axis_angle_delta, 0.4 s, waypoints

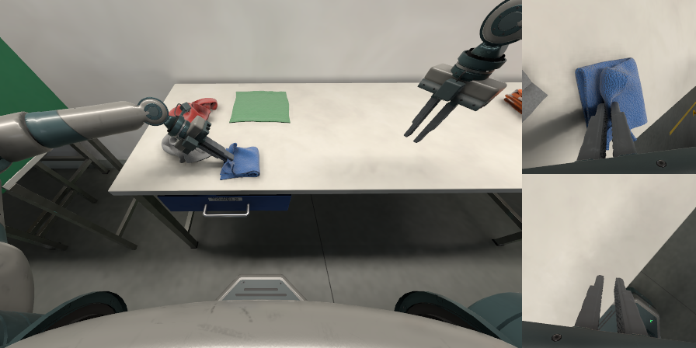R 531 -449 960, 0 0 -100, -87 -50 0, 18. L 558 115 834, 1 -69 -72, 0 -72 69, 8. Base. Head 0 52. Camera 130 -1 1292, 61 0 -79, 0 -100 0

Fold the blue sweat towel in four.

right position: 0.0 0.0 0.0
left position: 0.0 0.0 0.0; rotation: 0.26 0.95 0.18 0.1; gripper: 2.2
